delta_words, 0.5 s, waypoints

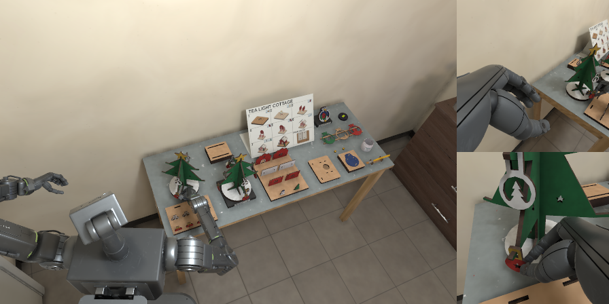R -160 1545 852, -65 76 11, 24 6 97, 0, tips 13 31 105, 14 45 106, 6 37 57, -8 35 51, -18 34 46. L -594 1217 694, 64 76 -6, -9 0 -100, 27, tips 13 -20 105, 18 -59 106, 4 -59 105, -10 -59 102, -23 -61 92. Base. Camera 2436, 4 80 59, 100 -5 0

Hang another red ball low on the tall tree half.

R right 0 open 9t500492500i499509500m500500503r500499502l500499502 L right 0 open 1t500500500i500499499m500500500r500501500l500500500
